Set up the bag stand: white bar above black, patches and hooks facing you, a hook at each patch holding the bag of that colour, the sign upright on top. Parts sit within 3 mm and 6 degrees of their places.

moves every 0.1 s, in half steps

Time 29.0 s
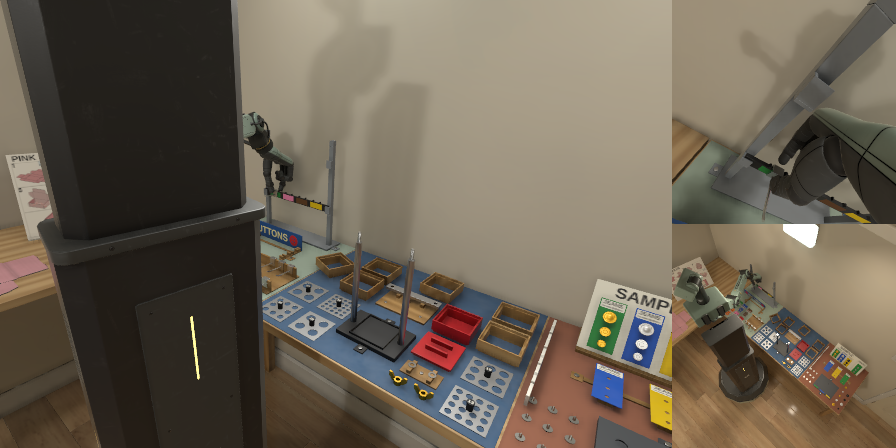C521 R448594584498600498569503572010t519536649i521576650m508553584r487548578e419527475

R507470488r500500501
R514478471r500500501
R521482450m500500503
R525486429500500500500
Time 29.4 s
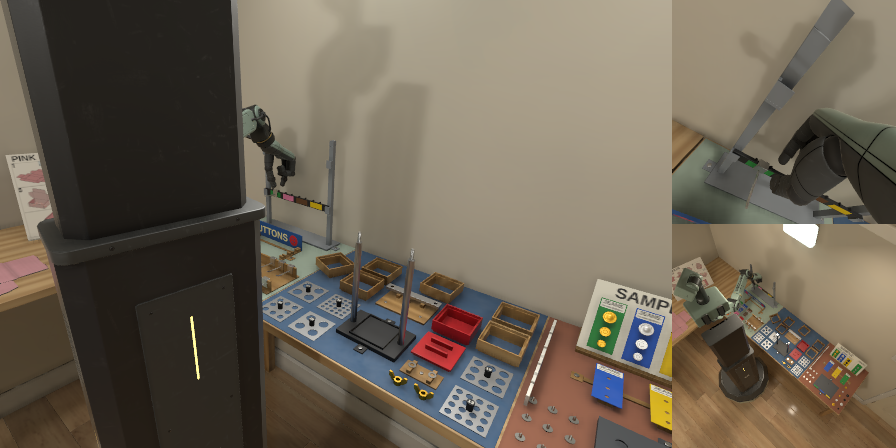C521 R451589578498600498569502572009t519536649i521576650m508552587r487548579e420533468

R525492413
R523502403500500500500m500500501
R520512401
R516520399500502500500
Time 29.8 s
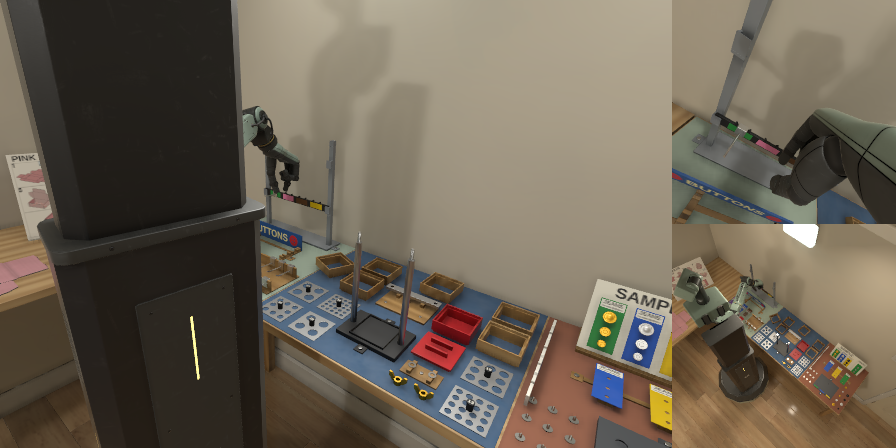C521 R456588557499600499569501572009t519537649i521576650m508552589r487548580e420545450

R512526402
R511530401498500499500
R508534402
R507536404
